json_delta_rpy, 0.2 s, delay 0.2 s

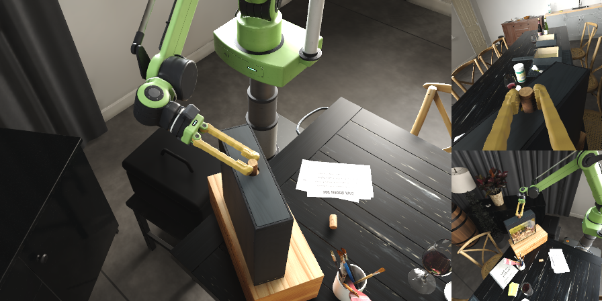R 706 531 475, -29 89 -35, 95 32 1, 22. Camera 1131 909 1186, -45 -47 -76, -69 72 -4

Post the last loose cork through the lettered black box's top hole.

{"arm": {"rotation": {"roll": 0.0, "pitch": 0.1, "yaw": 0.0}, "grip": 0.66}}
